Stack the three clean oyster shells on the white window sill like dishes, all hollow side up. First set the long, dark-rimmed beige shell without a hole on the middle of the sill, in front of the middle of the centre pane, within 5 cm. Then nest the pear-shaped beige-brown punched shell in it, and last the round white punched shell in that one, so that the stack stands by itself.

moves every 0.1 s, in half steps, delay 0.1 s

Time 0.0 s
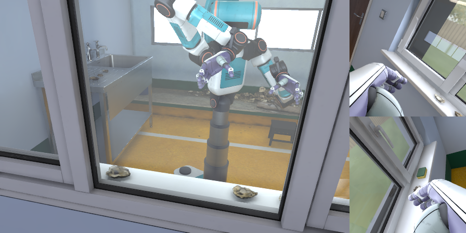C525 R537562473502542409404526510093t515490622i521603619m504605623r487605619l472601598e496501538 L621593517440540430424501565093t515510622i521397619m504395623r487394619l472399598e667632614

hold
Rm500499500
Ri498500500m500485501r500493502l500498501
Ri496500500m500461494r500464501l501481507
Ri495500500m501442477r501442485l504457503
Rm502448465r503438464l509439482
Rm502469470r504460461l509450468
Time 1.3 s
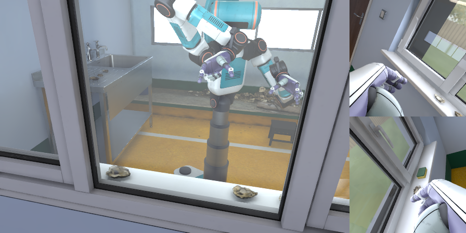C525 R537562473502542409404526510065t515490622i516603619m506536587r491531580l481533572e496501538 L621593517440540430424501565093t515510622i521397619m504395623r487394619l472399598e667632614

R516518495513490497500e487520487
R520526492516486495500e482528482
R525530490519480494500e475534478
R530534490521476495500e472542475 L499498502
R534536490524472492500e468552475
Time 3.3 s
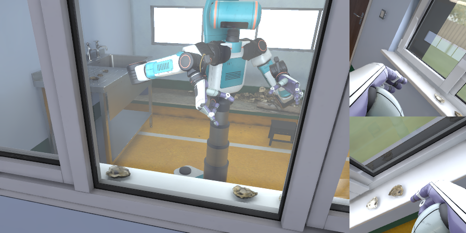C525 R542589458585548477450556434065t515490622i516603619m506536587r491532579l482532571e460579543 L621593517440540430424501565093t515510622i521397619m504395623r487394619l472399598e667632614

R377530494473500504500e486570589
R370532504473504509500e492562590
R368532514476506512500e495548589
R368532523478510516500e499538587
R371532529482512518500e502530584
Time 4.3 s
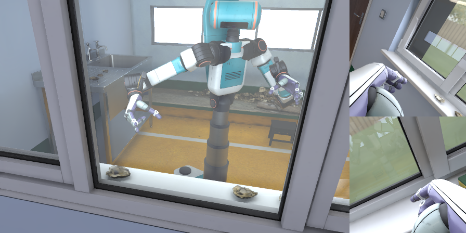C525 R475605468569553450435514426065t515490622i516603619m506536587r491532579l482532571e459603589 L621593517440540430424501565093t515510622i521397619m504395623r487394619l472399598e667632614

R445512528496508512500e507504535
R464506522498506508500
R480504512497502505500
R493502505499500502500
hold
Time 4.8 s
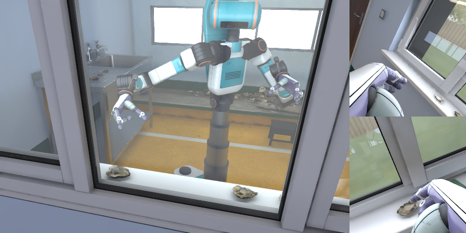C525 R461608475560557444430505429065t515490622i516603619m506536587r491532579l482532571e461604597 L621593517440540430424501565093t515510622i521397619m504395623r487394619l472399598e667632615

hold
hold
R486512479t500502500i500499500e507522472
R470526458t500505500i500496501e509528451
R459536439t500509500i500493502e501512440
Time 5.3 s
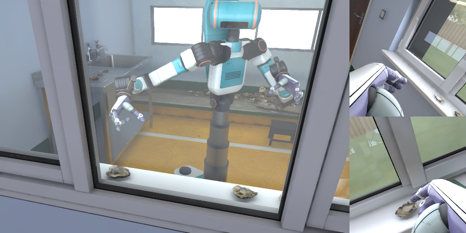C525 R459610472560557445430505429063t515491622i516602619m506536587r491532579l482532571e461606595 L621593518440540430424501565093t515510622i521397619m504395623r487394619l472399598e667632614

R454540432t500510500i499491503
R450542430t500510500
R452540431t500505500i500494501e494484432
R458536441499502502500t500504500i500498501e497484440
R465528453t500499500i500501500
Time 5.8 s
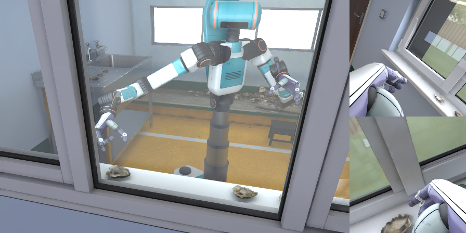C525 R446621453561557445430505428046t515503622i515592622m506536587r491532579l482532571e460605576 L621593517440540430424501565093t515510622i521397619m504395623r487394619l472399598e667632614

R474520467t500504500i500497500m500500499r500499498l501500499
R483514476t500499500i500501500m500501500r500500499l501500500
R491506487t500501500i500498501
Rt500502500i500497501m500500501
Rt500501500i500498500
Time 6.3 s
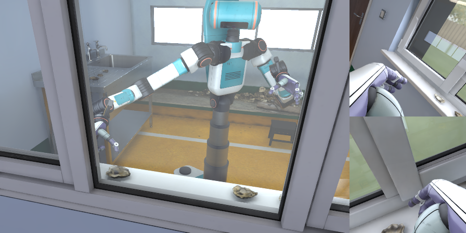C525 R441625446560557444430505429045t515504622i515591622m506537586r491531578l482532570e461604566 L621593517440540430424501565093t515510622i521397619m504395623r487394619l472399598e667632614

R499500502
hold
R502500501t500497500i500502500
R509504496502500501500t500494500i500505499
R516508490504498504500t500495500
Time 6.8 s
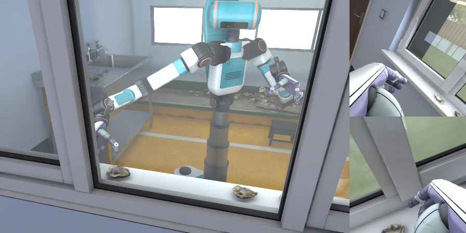C525 R441626446560557444430505429044t515504622i515590622m506536587r491532578l482532570e461604566 L621593517440540430424501565093t515510622i521397619m504395623r487394619l472399598e667632614

R522512487506496505500
R525512486506496505500
R525514486506498505500
R525516486505498507500 L501500498
R519518489
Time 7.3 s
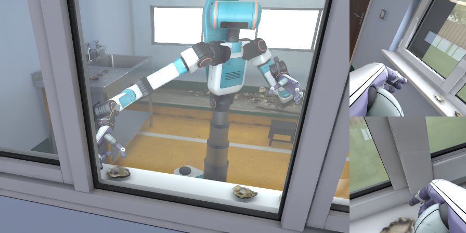C525 R448630442558564449431505428050t515501622i515594621m506536587r491532578l482532570e461602563 L621593517440540430424501565093t515510622i521397619m504395623r487394619l472399598e667632615

R513518491503498504500
R510518494
R507518495 L500500500
R506518496
R505514498
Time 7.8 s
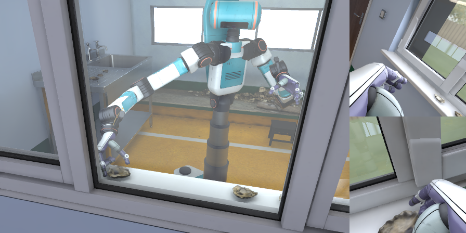C525 R451635440557566451432505427050t515500622i515594621m506536587r491532578l482532570e461602561 L621593517440540430424501565093t515510622i521397619m504395623r487394619l472399598e667632614

R503512499
R501510498
R501508498
hold
hold
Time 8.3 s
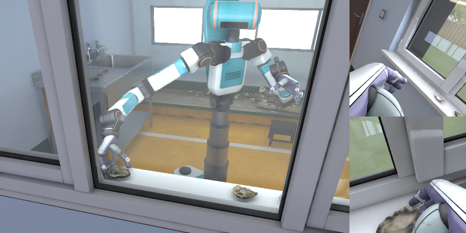C525 R451638439557566451432505427050t515500622i515594621m506536587r491532578l482532570e462603560 L621593517440540430424501565093t515510622i521397619m504395623r487394619l472399598e667632614

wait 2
R501500498500498500500t500502500i500498500
Rt500506500i500495501
R501500498501498498500t500509500i500492502
Rt500511500i500493501
Rt500509500i500492501
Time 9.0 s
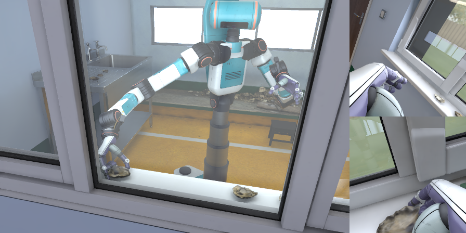C525 R452638439559565452433506426041t515507622i515589622m506536587r491532578l482532570e463603559 L621593517440540430424501565093t515510622i521397619m504395623r487394619l472399598e667632614

Rt500499500i500498500
Rt500503500i500493501m500499498r500499498l501500498
Rt501509500i501488501m500498496r500499496l501499496
Rt501511499m500498496l502499496
Rt501512499i501488500m500498496r500499496l502499496
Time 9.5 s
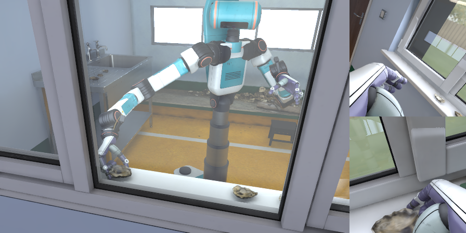C525 R452638439559565452433506426031t515512622i516581623m507535584r491531576l482532568e463603559 L621593517440540430424501565093t515510622i521397619m504395623r487394619l472399598e667632614

Rt500508499i500492500m500498496r500499496l502500496
Rt500506499m500498496r500499496l501499496
Rt500507499i500493499m500499496r500499496l501499496
Ri500493499m500499496r500499496l500499496
Rt500502500i500498499m500500498r500500498l500500499
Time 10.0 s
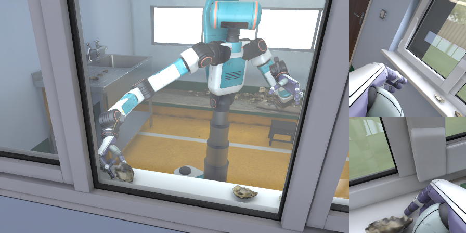C525 R452638439559565452433506426013t516523621i516569623m507532579r492529571l484530561e463603559 L621593517440540430424501565093t515510622i521397619m504395623r487394619l472399598e667632614

Rt500496501i500504501m500501503r500501502l500500502
Rt500494501i500507501m500501503
Rt500494501m500501503r500501503
Rt500496500i500504500m500500502l500501502
Rt500497500r500500501
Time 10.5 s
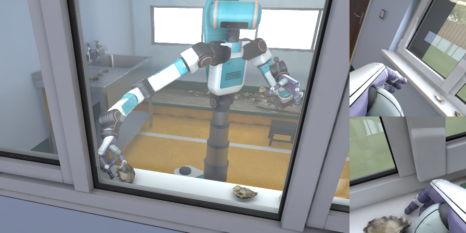C525 R452638439559565452433506426020t515519622i516574623m507533580r492530573l483530563e463603559 L621593517440540430424501565093t515510622i521397619m504395623r487394619l472399598e667632614

Rt500496500i500504500m500500501l500501502
Rt500492500i500508499m500501502r500500502l500500503
Rt500488500i499511499m500501502r500501503l500500504
Rt500486500i499512499m500503504
Rt500486500i500511498r499501502
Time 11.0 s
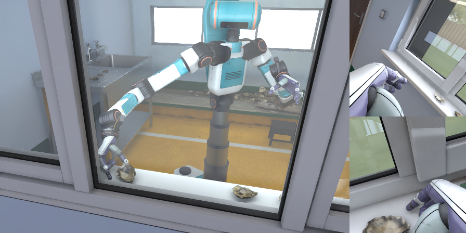C525 R452638439559565452433506426035t515509622i516584623m507534583r492531576l483531566e463603559 L621593517440540430424501565093t515510622i521397619m504395623r487394619l472399598e667632614

Rt500488500i500509498m500502503l500501502
hold
Rl500501502
hold
Rt500499500l500501502
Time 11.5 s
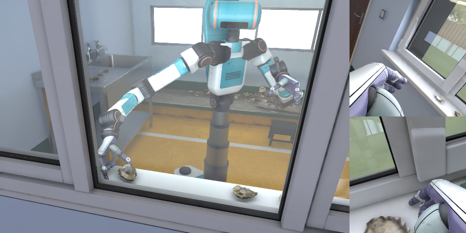C525 R452638439559565452433506426056t515495622i515594621m507536586r491532578l483531569e463603559 L621593517440540430424501565093t515510622i521397619m504395623r487394619l472399598e667632614

hold
hold
R502472501
R502448501500504500500
R507458504500514500500
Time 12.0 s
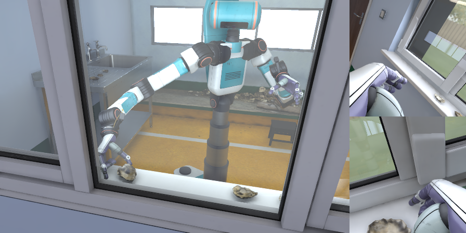C525 R452634439558565452433506426056t515494622i515595621m507536586r491532578l482532569e462602560 L621593517440540430424501565093t515510622i521397619m504395623r487394619l472399598e667632614

R513482505500526500500
R516494504500532500500t500501500
R519496503500534500500t500502500
R518498505500534500500t500503500
R516500504500534500500t500503500e528548498
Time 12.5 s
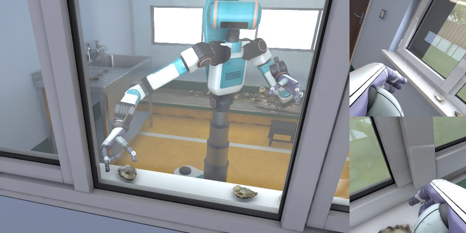C525 R455630439544566439416506446055t515495622i515595621m507536586r491532578l482532569e461602564 L621593517440540430424501565093t515510622i521397619m504395623r487394619l472399598e667632614

R514500503500534500500t500503500
R515498501499534502500t500503500
R517498502499532502500
R513496502500528500500e479462487
R511498501500528500500e437380479
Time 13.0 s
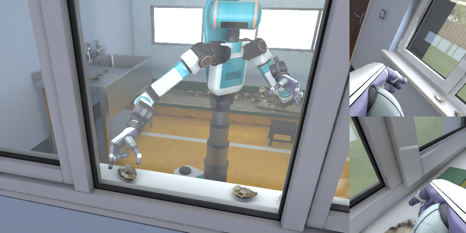C525 R459630440522566428403505475051t515499622i515595621m507536586r491532578l482532569e468613562 L621593517441540430424501565093t515510622i521397619m504395623r487394619l472399598e667632614

R512506504500528500500e444360460 L499498502
R513520505498520499500e473400460
R509532500500510500500e490436466 L503500499
R504534497501502498500e497454471
R503526499e499468479
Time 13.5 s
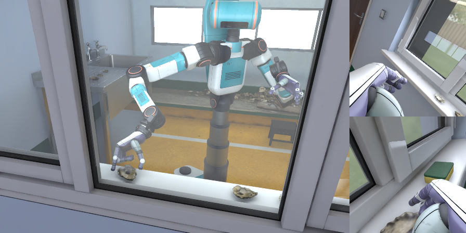C525 R460635440509565425400504492051t515499622i515595621m507536586r491532578l482532569e457586554 L621593517440540430424501565093t515510622i521397619m504395623r487394619l472399598e667632615

R502516501e501480485
Re501492494
hold
R496498503
hold
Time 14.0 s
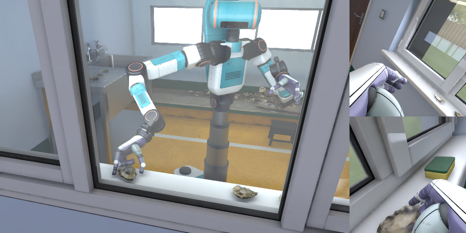C525 R461638440509565425400505492051t515499622i515595621m507536586r491532578l482532569e457581551 L621593517440540430424501565093t515510622i521397619m504395623r487394619l472399598e667632614

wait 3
R499498502
hold
hold
R500498500
hold
Rt500502500i500498500
R499498497500504500500t500505500i500495501
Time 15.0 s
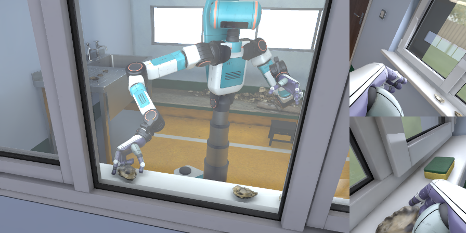C525 R460638440509565425400505492051t515499622i515595621m507536586r491532578l482532569e457582552 L621593517440540430424501565093t515510622i521397619m504395623r487394619l472399598e667632614

R500498496500508500500t500508500i500492501
Rt500510500
Rt500510500i500492501
Rt500504500i500492501
Rt500501500i500487501m500500499
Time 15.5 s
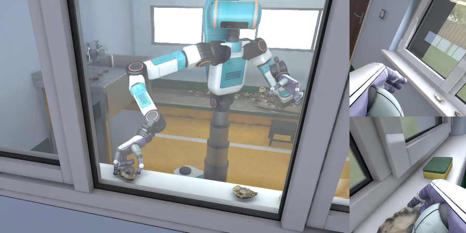C525 R460638439507565425400505495039t515508622i515588622m507536586r491532578l482532569e458581550 L621593517440540430424501565093t515510622i521397619m504395623r487394619l472399598e667632614

Rt501505500i501483500m500498496r501499496l501500497
Rt501512500i501483500l501499496
Rt501515500i501487500m500498496r500499496
Rt500514500m500498496r500499496l501499496
Rm500498496r500499496l501499496
